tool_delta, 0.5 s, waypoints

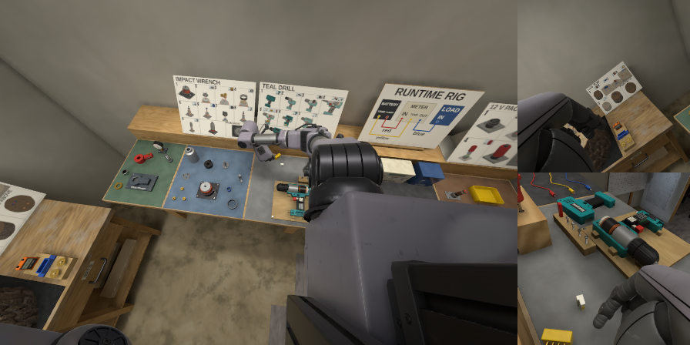R 65 824 546, 27 88 38, 44 24 -86, 16, tips 15 25 124, 22 68 126, 5 44 74, -11 40 66, -27 38 59. L -451 225 42, 0 100 0, 99 0 -12, 96, tips 15 12 123, 26 -105 124, 5 -106 125, -16 -106 122, -40 -102 103. Base. Head -83 62. Camera 1723, 0 89 46, 100 0 0

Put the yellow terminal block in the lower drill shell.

R508493506505500493501t500499500i500500500m500500500r500500500l500499499 L500500500 B500500500
